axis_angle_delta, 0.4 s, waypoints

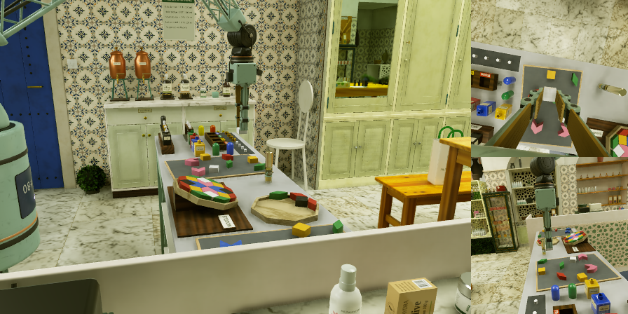R 836 398 923, 1 1 -100, 4 -100 -1, 34. Camera 449 -1046 1204, 23 93 -27, 97 -24 1

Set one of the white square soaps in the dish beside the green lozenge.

position: -0.4 -15.4 1.3; rotation: -0.04 0.03 1.00 21.7; gripper: 2.4
